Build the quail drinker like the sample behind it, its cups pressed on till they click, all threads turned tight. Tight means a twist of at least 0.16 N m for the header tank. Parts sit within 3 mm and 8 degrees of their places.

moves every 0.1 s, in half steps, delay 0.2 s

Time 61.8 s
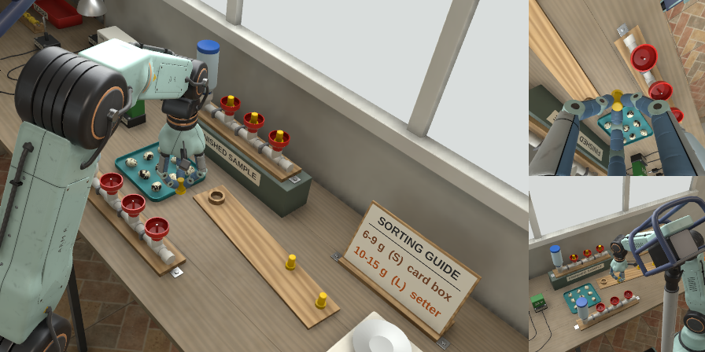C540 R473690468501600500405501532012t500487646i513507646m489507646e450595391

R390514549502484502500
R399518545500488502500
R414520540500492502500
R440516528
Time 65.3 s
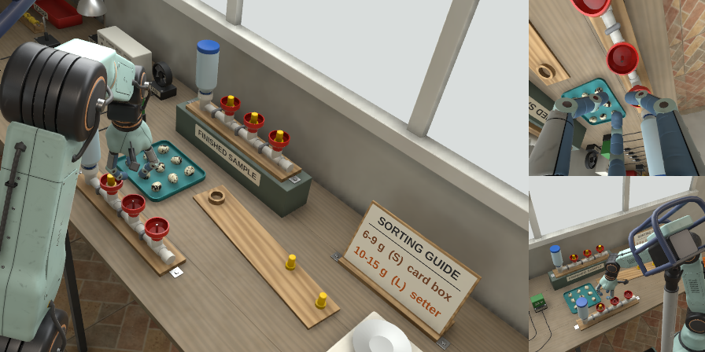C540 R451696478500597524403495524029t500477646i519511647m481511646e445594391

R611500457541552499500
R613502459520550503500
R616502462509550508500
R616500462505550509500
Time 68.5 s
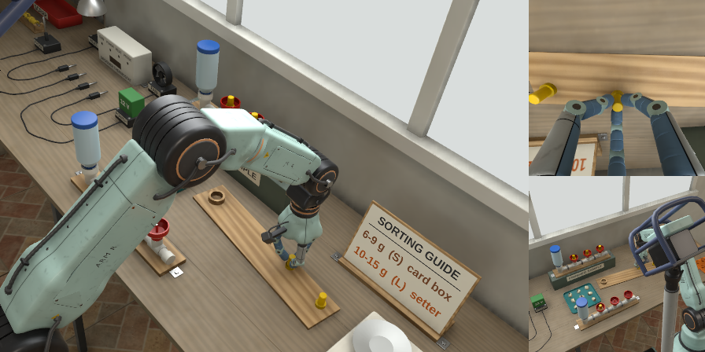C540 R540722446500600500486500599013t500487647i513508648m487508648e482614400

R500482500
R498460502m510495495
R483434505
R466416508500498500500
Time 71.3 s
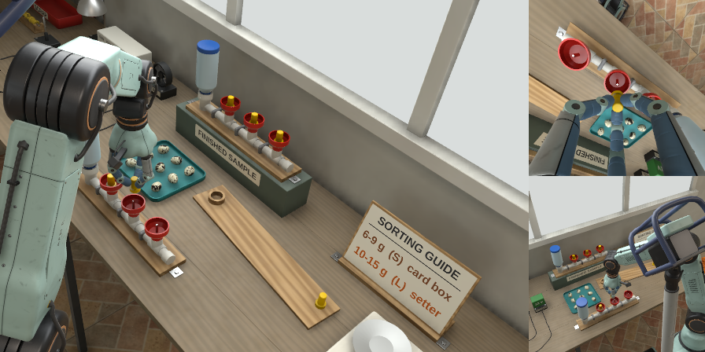C540 R451696470500600500426500567012t500487646i513507646m488507646e446594393

R499524492
R501528496
R500528498
R500526500
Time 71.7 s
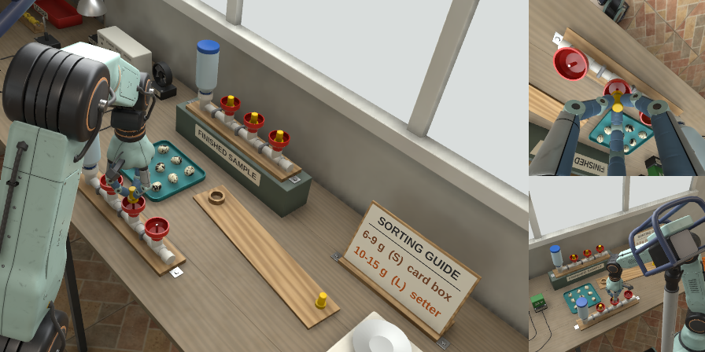C540 R451701467500600500426500567012t500487646i513507646m488507646e446594392

R500522500
R500512500
R500504500
hold
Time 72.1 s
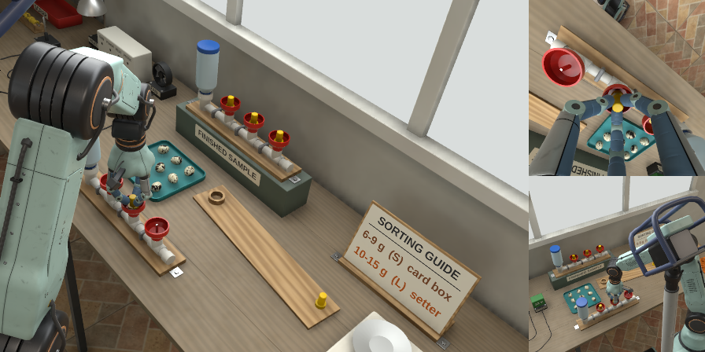C540 R451707467500600500426500567012t500487646i513507646m488507646e446595395

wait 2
R500498500t500504498i494497497m505498498
Rt500499500i499500500m501500500
R500498500t500498500i502501500m498501500
R500496500t500496500i504502500m496502500
R500482500t500494500i505503500m495503500
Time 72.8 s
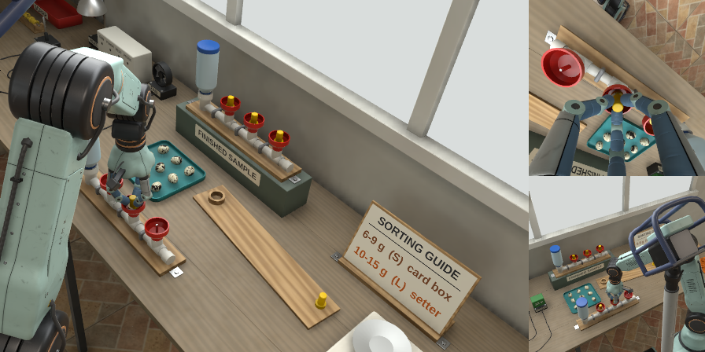C540 R451707467500600500426500567013t500486646i513507647m487507646e446595395

R507466497502500500500t500497500i502501500m497502500
R535458484511502498500t500495500i504502500m496502500
R568458469523506496500t500496500
R593466458538514493500i502502500
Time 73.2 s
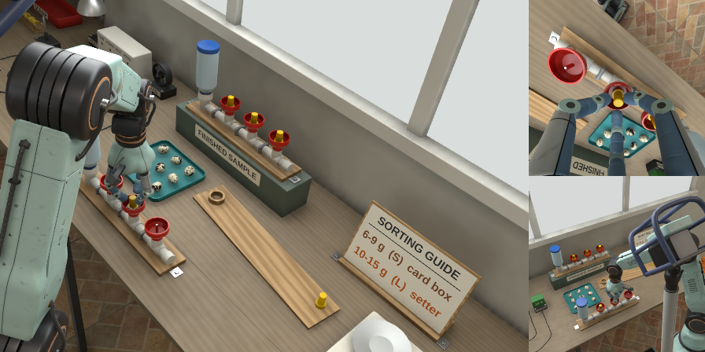C540 R451703467500600501425500567023t500481646i518510647m483510646e446594393

R604476449551522487500
R609488446558530480500
R609498448553536477500
R613500449536538480500
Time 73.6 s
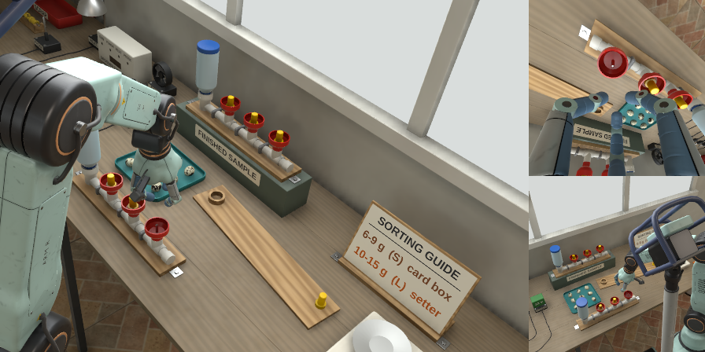C540 R470695459507596527432485572029t500477646i520511647m481511646e444589372

R612500451516536489500
R616500452505536495500
R618502452501538496500
R618502452500538498500
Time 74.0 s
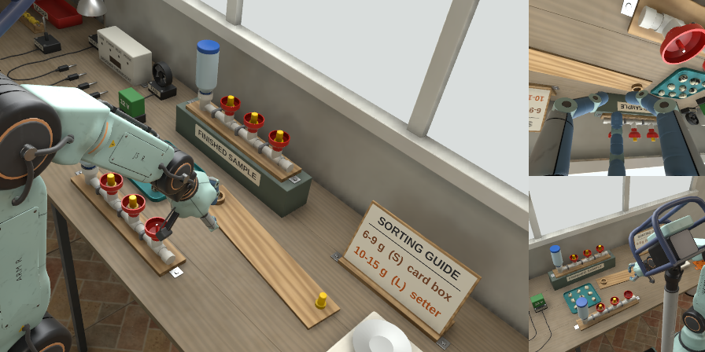C540 R494695449529583547450472582030t500477646i520512647m480511646e438587363

R618504452500536500500
R616512452498534502500
R614522453495532505500
R614534455482528521500
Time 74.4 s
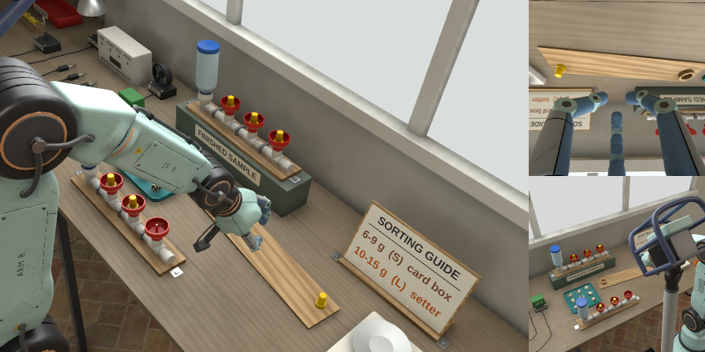C540 R519695438542582538473471592030t500477646i520512647m480511646e442588370

R611546459470524541500
R602554465466518553500
R582554474468512553500
R554542481477508541500
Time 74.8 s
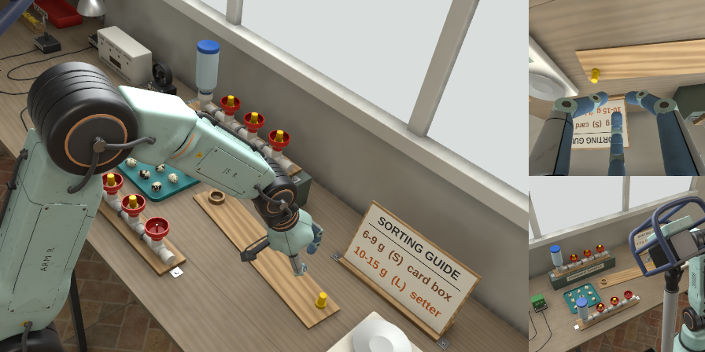C540 R543702428533592520497480598030t500477646i520512647m480511646e460594380

R530528489485504528500
R513512496
R502504498497500504500
R498500500
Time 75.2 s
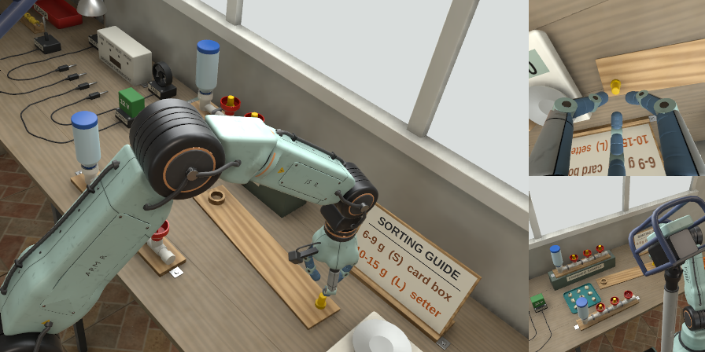C540 R555711422502600501506499600030t500477646i520512647m480511646e483610389

hold
hold
hold
R500516500
R500532500
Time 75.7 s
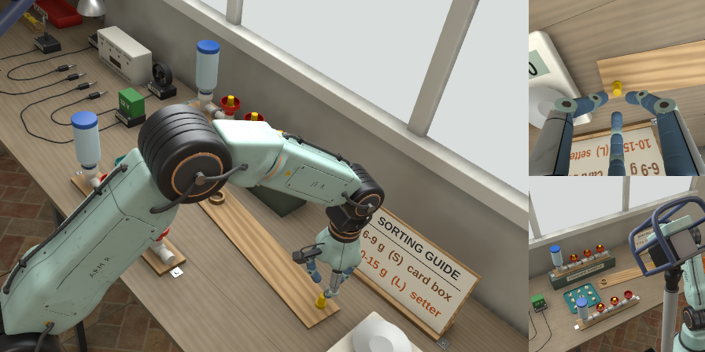C540 R555712422500600500506500600030t500477646i520512647m480511646e484611389

R500540500
R498542500t500504500i495497500m504498500
R498532500
R500518500t500504500
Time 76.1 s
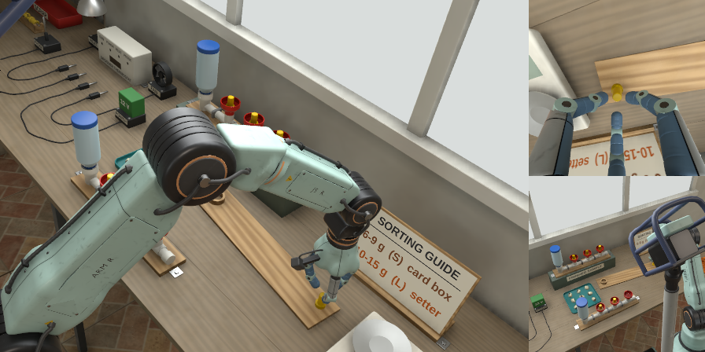C540 R555717422500600500506500600030t500477646i520512647m480511646e486613390

Rt500504500i495497499m504498500
Rt500504500i495497499m504498500
R500500500t500504500i496497500m504498500
Rt500504500i496498500m504498500
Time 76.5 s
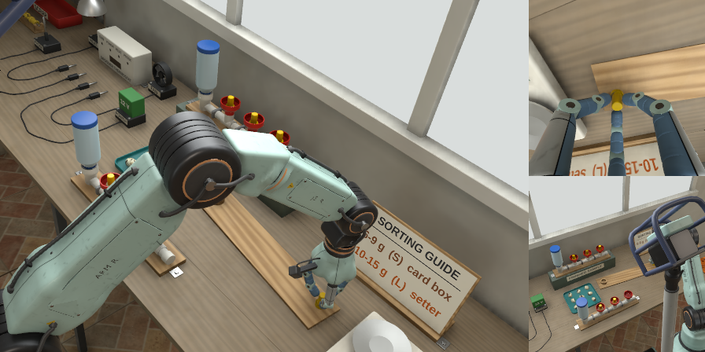C540 R555722422500600500506500600019t500482646i515509647m484509646e488614391

Rt500501499i498499498m503498498
Rt500504498i494496496m507496496
R500498500t500508496i490494494m510494494
R500480500
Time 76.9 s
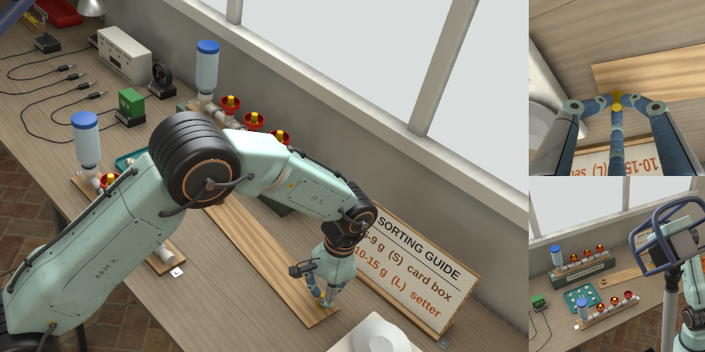C540 R555722422500600500506500600014t500485647i512507647m487508647e488614391

R496458501
R483434505
R465414512500498500500
R444408518500494500500
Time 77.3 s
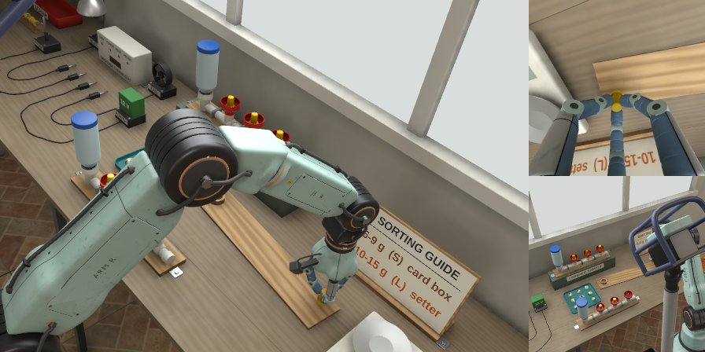C540 R555717422500600500506500600012t500485646i511506646m488507646e486613390

R426414526500490500500
R411432531500484502500
R398448535500478502500
R390470537500470502500
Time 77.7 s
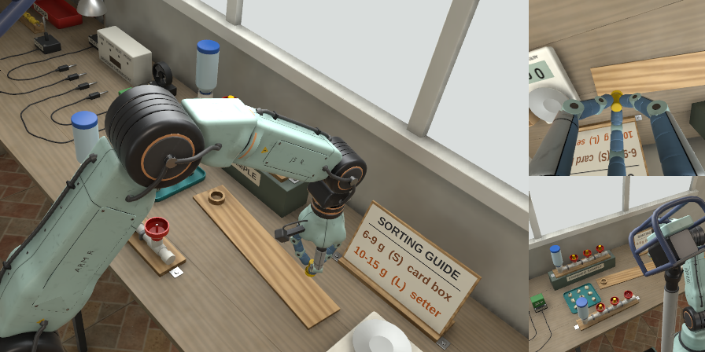C540 R544698426501600500502500600012t500485646i511506646m488507646e473602387

R385488539500464502500
R383500540500462502500
R385502541500462502500
R385502541500462502500
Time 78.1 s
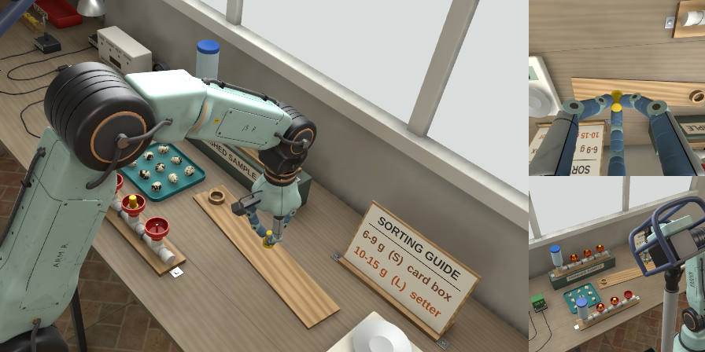C540 R520691435501600500481500598012t500485646i511506646m488507646e458594383

R383504540500464502500
R383508540502468502500
R385512541502472502500
R394518538500478502500
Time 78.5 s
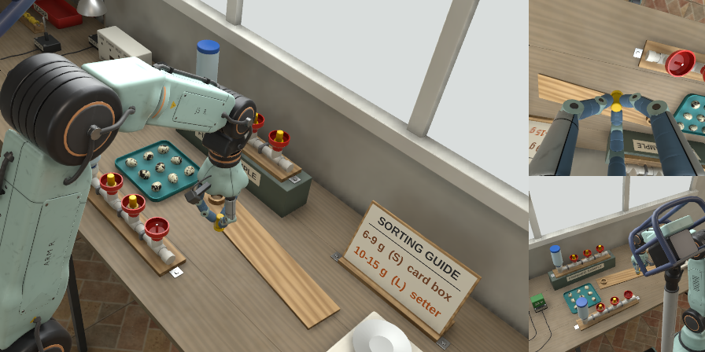C540 R495691443501600499454501589012t500485646i511506646m488507646e450591379

R409518533500486502500
R433516523502492502500
R461510513502496502500
R482506507
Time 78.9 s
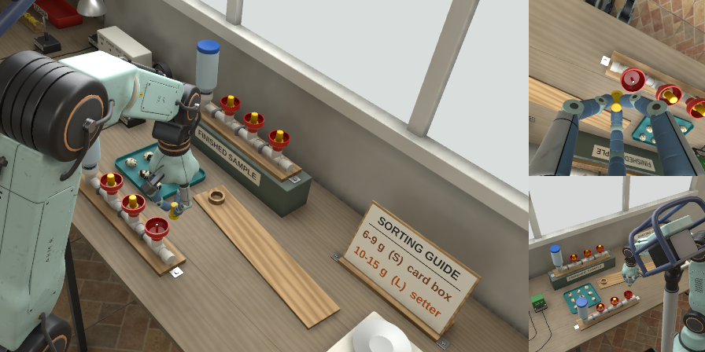C540 R472694452501600499440501580012t500485646i511506646m488507646e447590379

hold
hold
hold
hold
